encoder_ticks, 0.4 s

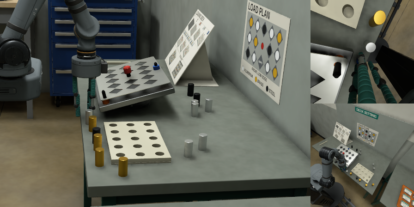R joints 86 -104 19 137 -8 28 38, 313 -80 839, 0 -1 -100, -46 -89 1, 41. Torso joints 696. Base. Camera 224 -1792 1483, 18 93 -33, 98 -18 5
3024,869,2266,3604,1959,2371,2484,41,696,0,0,2048

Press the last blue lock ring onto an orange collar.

3025,874,2273,3604,1974,2362,2468,15,696,0,0,2048
